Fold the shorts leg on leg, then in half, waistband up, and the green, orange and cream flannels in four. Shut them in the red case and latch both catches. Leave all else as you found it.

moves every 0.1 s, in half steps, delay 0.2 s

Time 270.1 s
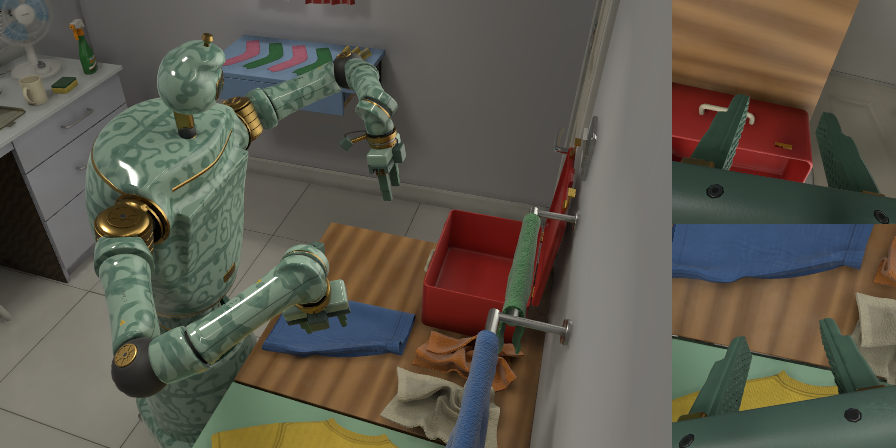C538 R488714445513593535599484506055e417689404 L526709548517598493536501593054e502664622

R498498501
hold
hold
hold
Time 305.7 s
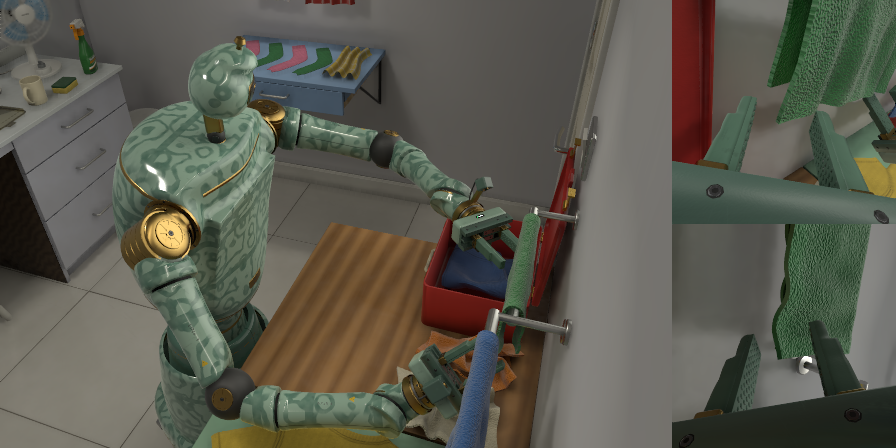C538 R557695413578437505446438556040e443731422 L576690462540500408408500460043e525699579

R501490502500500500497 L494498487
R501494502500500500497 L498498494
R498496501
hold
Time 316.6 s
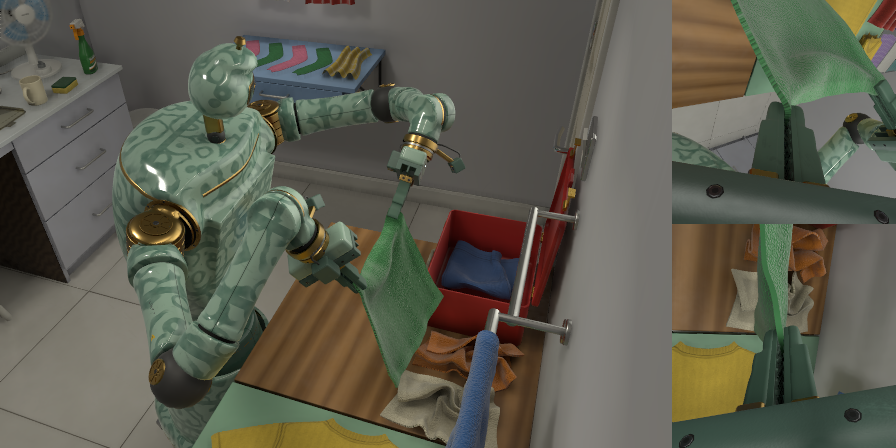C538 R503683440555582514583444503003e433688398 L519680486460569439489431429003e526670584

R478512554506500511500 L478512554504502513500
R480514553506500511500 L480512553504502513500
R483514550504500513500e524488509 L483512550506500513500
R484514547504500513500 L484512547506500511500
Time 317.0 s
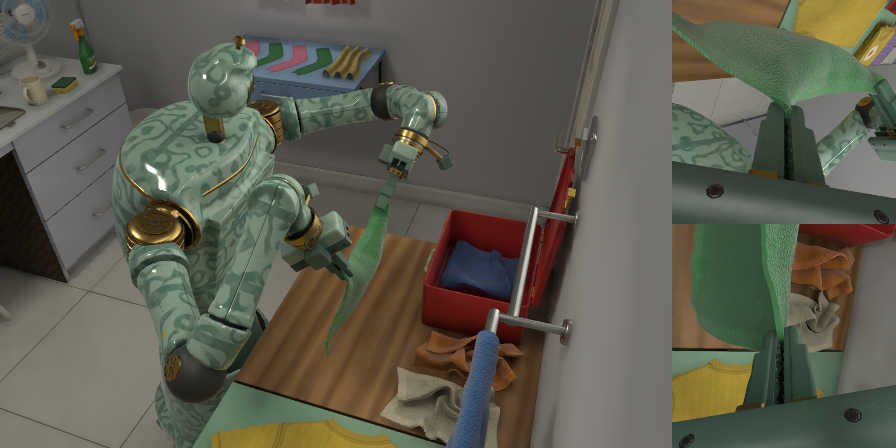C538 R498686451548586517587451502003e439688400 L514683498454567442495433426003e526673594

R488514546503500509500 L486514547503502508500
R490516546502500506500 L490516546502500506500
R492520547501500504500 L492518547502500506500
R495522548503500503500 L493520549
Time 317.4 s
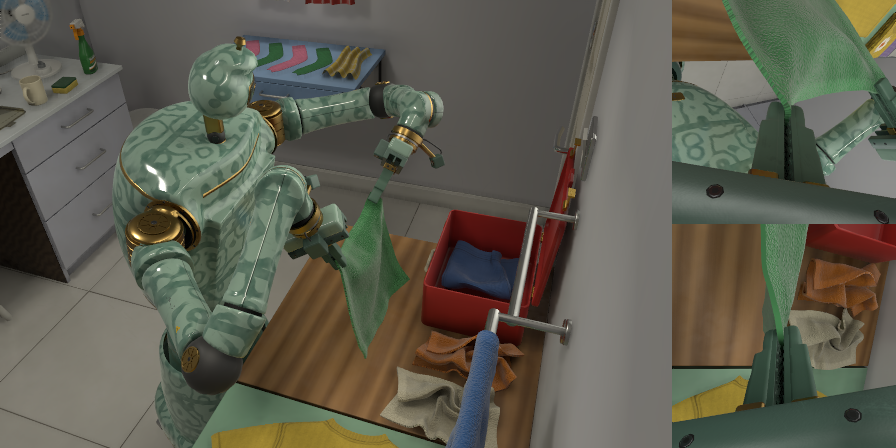C538 R495689462541589519591459500003e445686402 L511686508449565444500434425003e525677604

R496520546503500503500e524502515 L496520546503500503500
R496518539 L498520539503500503500
R497512528501500502500 L497514528
R498508520501500504500 L498508520501500502500
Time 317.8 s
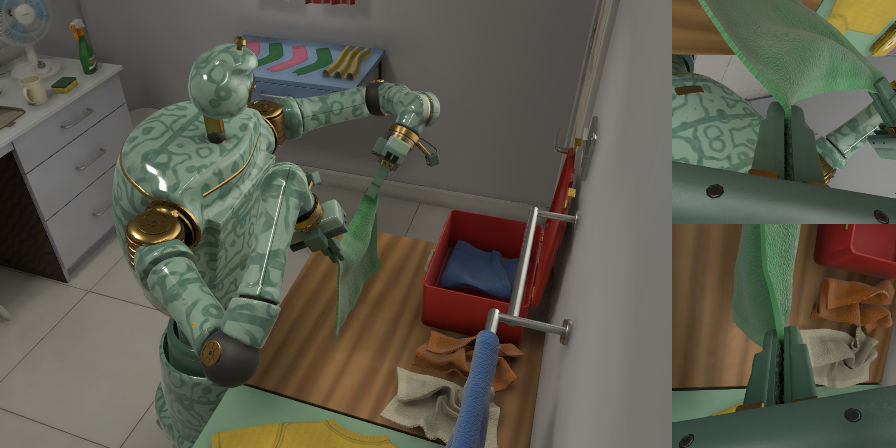C538 R495694472539590520592461500003e451687406 L510691518448564444502435424003e522680614

R497504509 L499504509
L499500503
hold
hold
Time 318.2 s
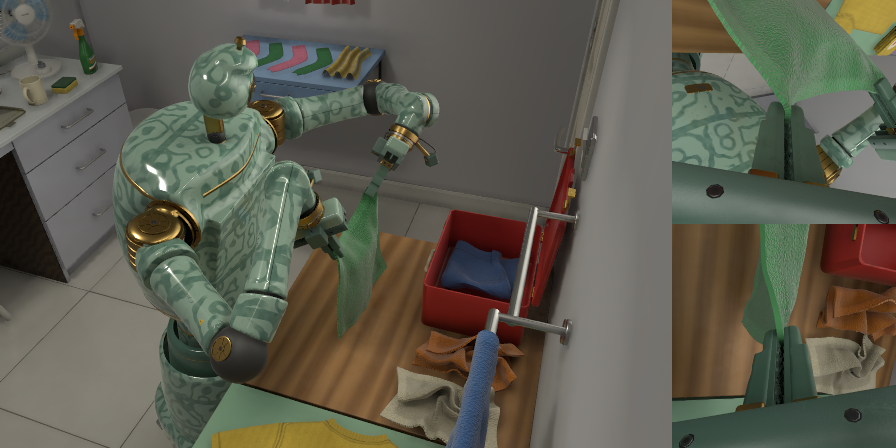C538 R494696476537590521593462499003e454688408 L510693522447564444502436424003e520682618

hold
hold
hold
hold
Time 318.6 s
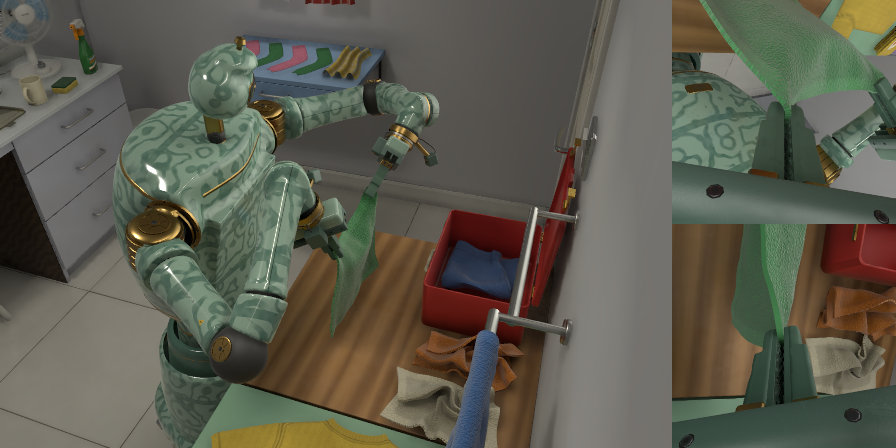C538 R494696476537590521593462499003e454688408 L510693522447564445502436423003e520682618

hold
hold
hold
hold
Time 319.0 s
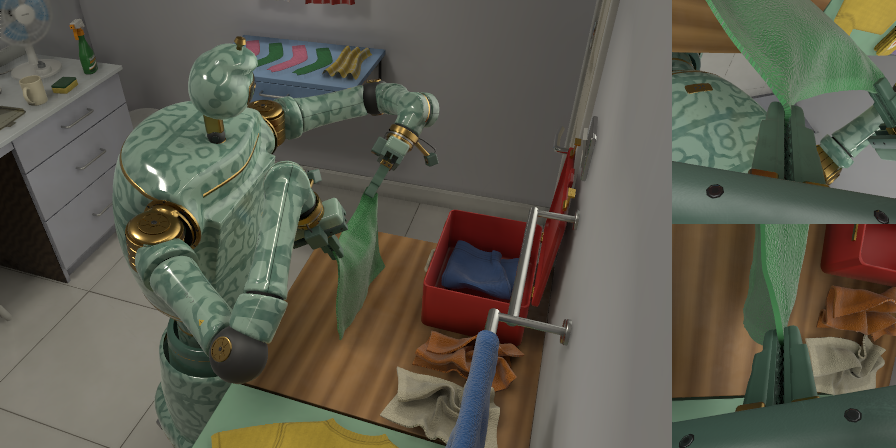C538 R494696476537590521593462499003e454688408 L510692522447564445502436423003e520682618

hold
hold
hold
hold
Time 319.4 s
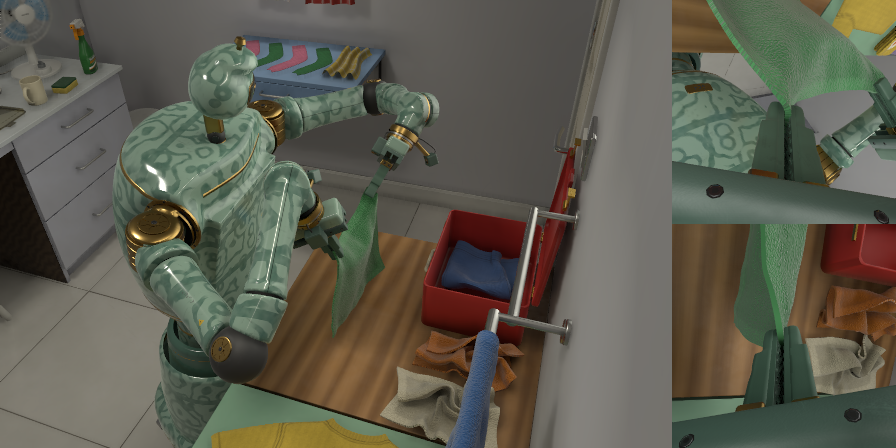C538 R494696476537590521593462499003e454688408 L510692522447564445502436423003e520682618

hold
hold
hold
hold
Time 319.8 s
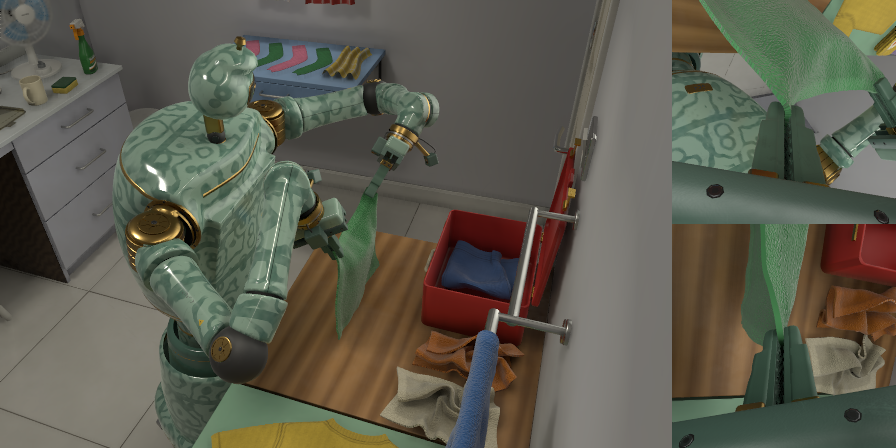C538 R494696476537590521593462499003e454688408 L510692522447564445502436423003e520682618

hold
hold
hold
hold
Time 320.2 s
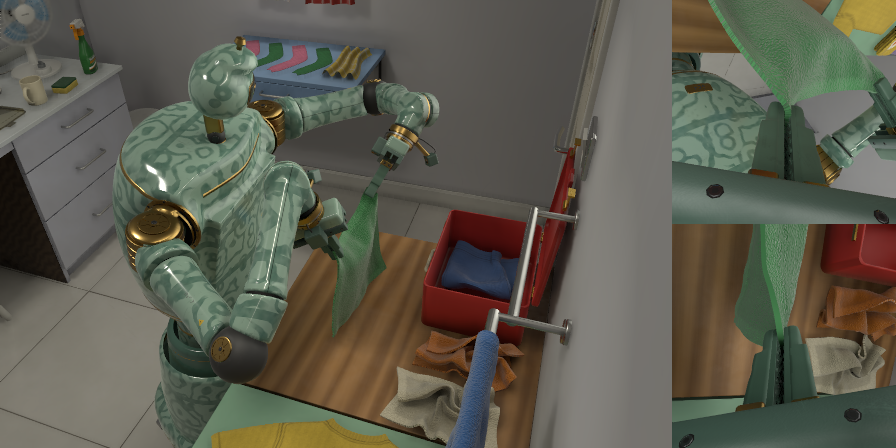C538 R494696476537590521593462499003e454688408 L510692522447564445502436423003e520682618

hold
hold
hold
hold
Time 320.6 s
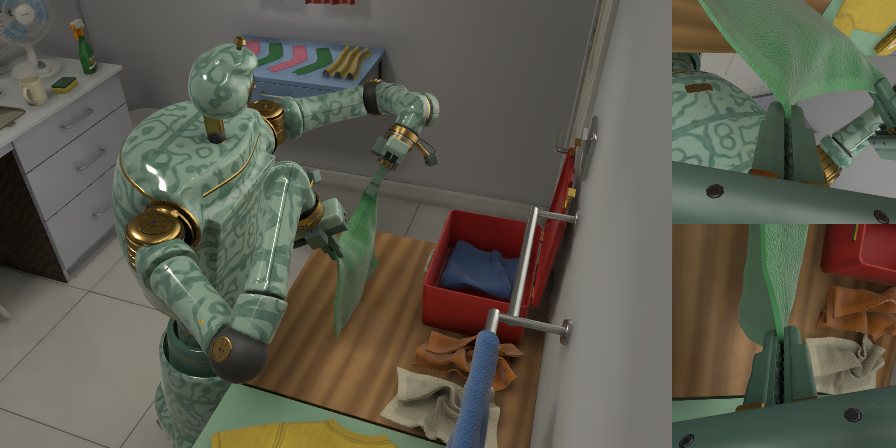C538 R494696476537590521593462499003e454688408 L510692522447564445502436423003e520682618

hold
R492504503503500508500 L492504503503500508500
R485508505504500513500 L484508508507500515500
R476514510506500517500 L476514510508500518500
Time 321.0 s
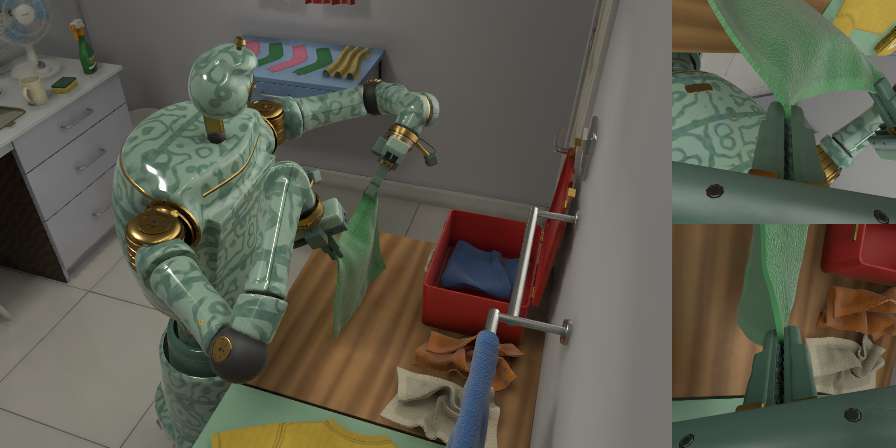C538 R494696476536591521593463499003e454688408 L510693522447564445503436423003e520682618

R466520513509500520500 L468520513507500521500
R463526514509500522500 L465524514508500523500
R464528512508500525500 L465526514509500522500
R472528509509500527500 L472526511510500524500
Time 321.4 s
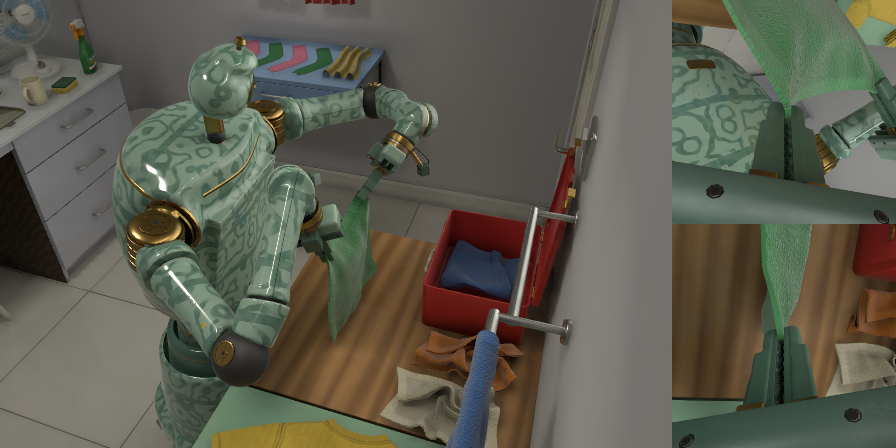C538 R488700478524593527597476498003e454691409 L504697524437558448512441420003e519685619

R482526508510500524500 L481524506509500522500
R496524501507500515500 L496524501507500515500
R509522495503500508500e495520504 L509522497503502508500
R520522491501500504500 L520522491502500506500
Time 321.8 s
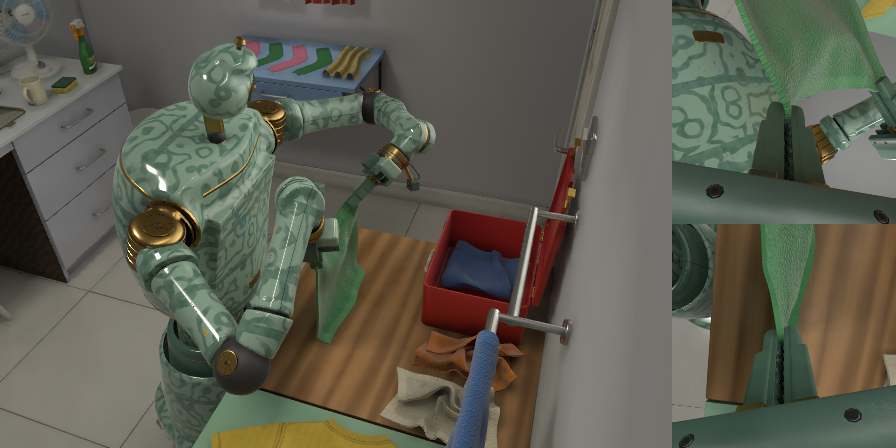C538 R483706480507594533600494497003e454697410 L499702526428551452521450416003e518690621

R530522490501500504500 L530522488
R534522487501500504500 L534524487501500504500
R534520487501500504500 L534522487501500504500
R532518487 L530520488503500503500
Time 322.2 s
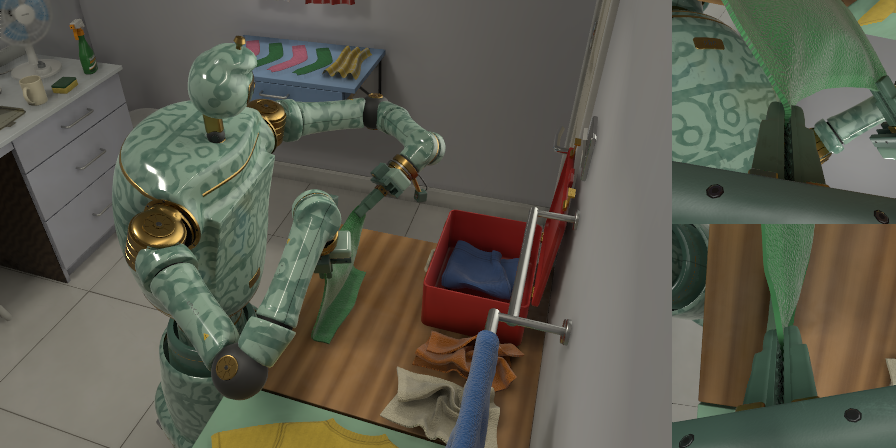C538 R489712478503594534600498497003e453701410 L505707524426548453523452415003e519692618

R530518488501500502500 L528520489
R530518488 L530520488
R530518488 L532520487501500502500
R530518488501500502500 L532518489
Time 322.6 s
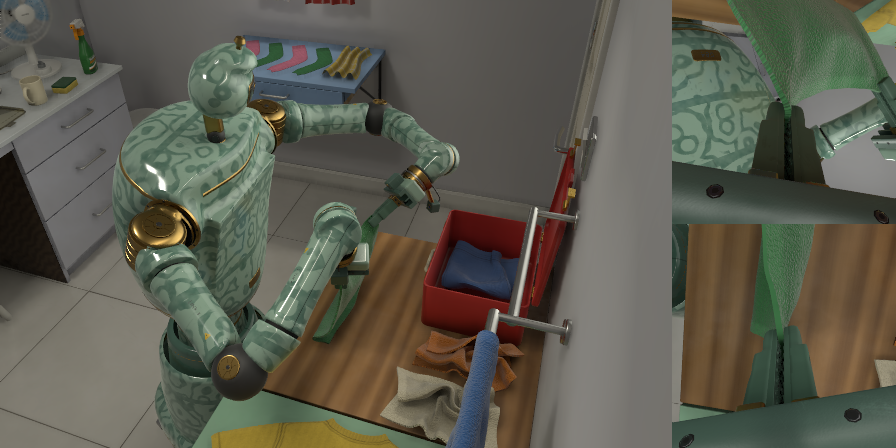C538 R496716475500594535600501497003e452701410 L512712521425547454524453415003e521694612

R532518487 L530518488501500502500
R530516490 L528518489
R528518491500500500500e507510508 L528520489503498501500
R528520489 L528522489501498497500
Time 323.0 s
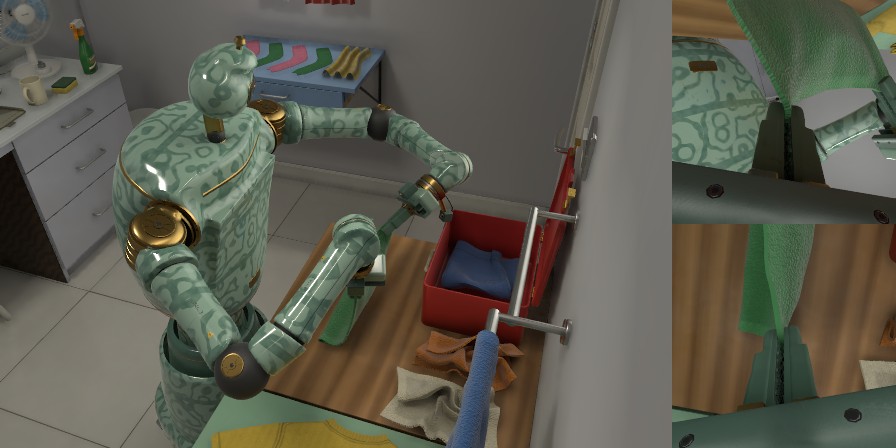C538 R503721472499594535600502497003e453701411 L519717518424546454524454415003e523695606

R530522488499502496500 L530524488498500494500
R532524487497502492500 L530526488498500494500
R530526488497500492500 L530528488498500494500
R528526491498500494500 L528526491498500494500
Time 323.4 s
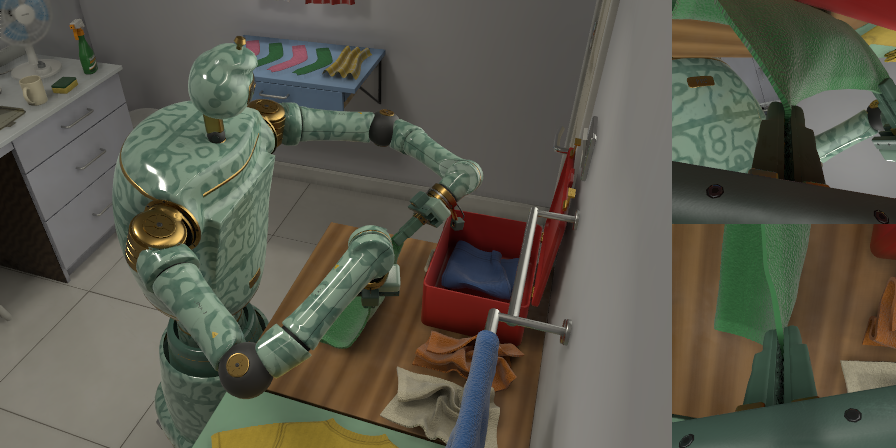C538 R510726469501594535600500496003e455703413 L526722515425547453524453415003e524695601

R525522492498500494500 L525522492498500494500
R518516492498500494500 L516516492498498494500
R511510494499500496500 L511510494
L504504499499500498500
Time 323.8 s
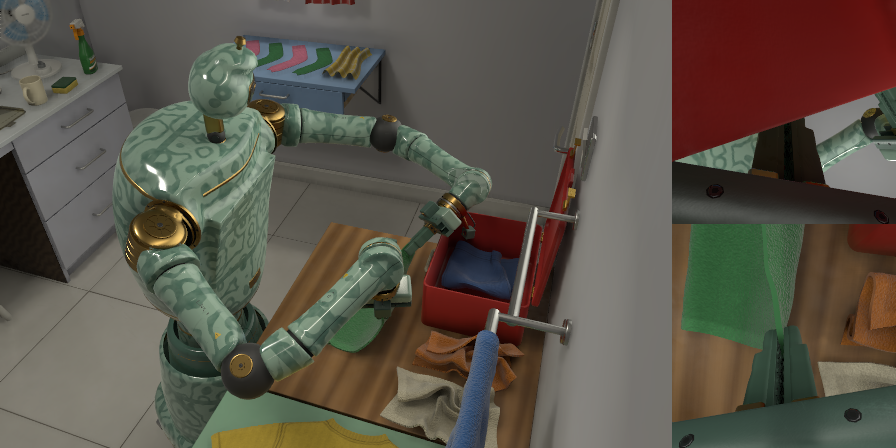C538 R516731467505594533600496497003e455705414 L532727513427549453522451416003e525696595

R500500500499500498500
hold
hold
R498498501501500496500 L500498500497500492500
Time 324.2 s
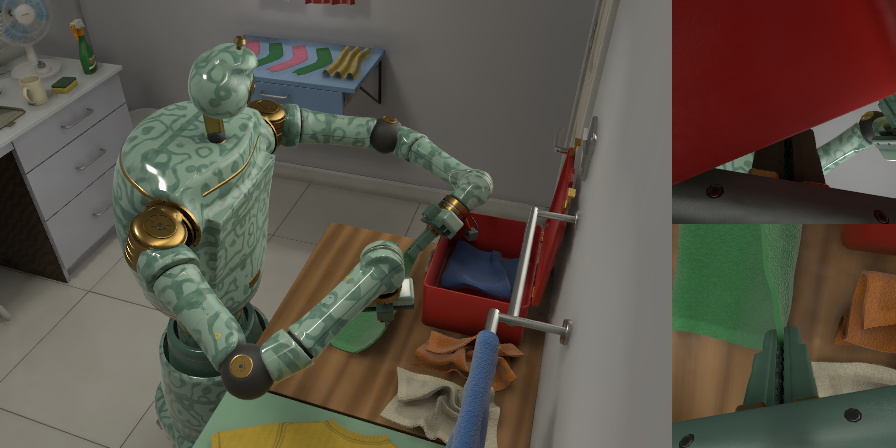C538 R517732467507594533600494497003e455705414 L533728513428550452521450416003e525696594

R498496501499502492500 L498498501494500483500
R497494503500502487500 L496496501491500478500
R495494504499500485500 L497494503490500476500
R493496504501500483500 L497494503489500474500
